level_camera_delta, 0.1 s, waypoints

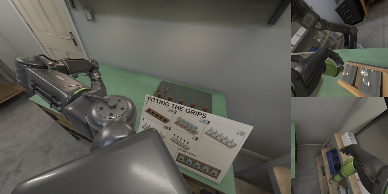R 521 110 -58, 0 100 0, 91 0 41, 96, tips 15 -12 123, 21 106 124, 4 106 125, -13 107 122, -28 104 102. L -270 499 433, 12 99 -9, -30 12 95, 3, tips 15 -37 124, 24 -53 124, 6 -57 125, -10 -43 56, -22 -42 51. Base. Head 66 46. Camera 615, 0 72 69, 100 0 0

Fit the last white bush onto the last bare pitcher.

R500500500500500500500 L500502499502500504497t500494498i500502499m500505498r501501500l501501501 B500500500 E499500
